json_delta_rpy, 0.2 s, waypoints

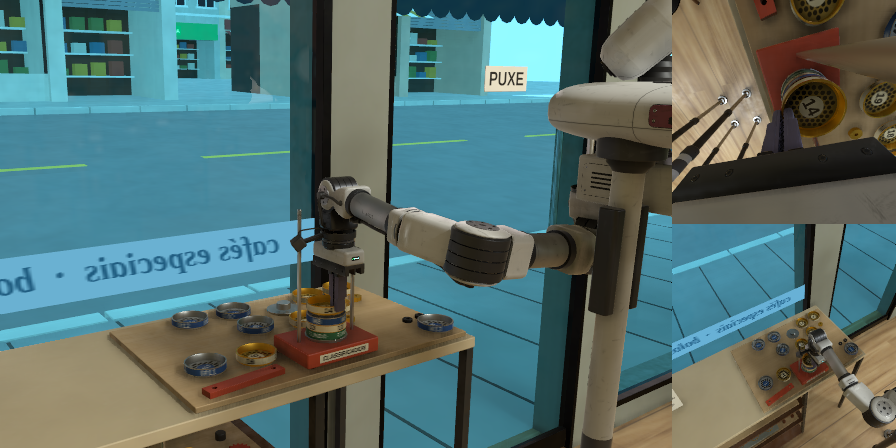R 581 361 125, -1 0 -100, 100 0 -1, 3. Base. Camera -512 1161 583, 79 -57 -21, -58 -81 1

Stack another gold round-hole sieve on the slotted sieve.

{"arm": {"position": {"x": 0.0, "y": 0.0, "z": -7.0}, "rotation": {"roll": 0.0, "pitch": -0.1, "yaw": 0.0}, "grip": 0.00}, "base": {"forward": -0.1, "left": 0.1, "turn_left": 0.0}}
